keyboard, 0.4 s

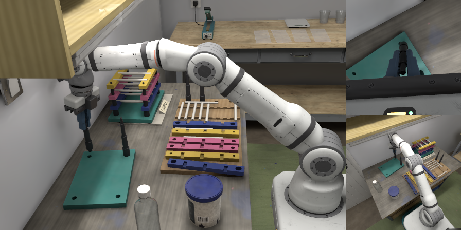R -320 568 988, -13 99 7, 48 0 88, 11. Base. Camera 706, -3 49 87, 100 6 0

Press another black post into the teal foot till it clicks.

> a3 f17 s6 x10
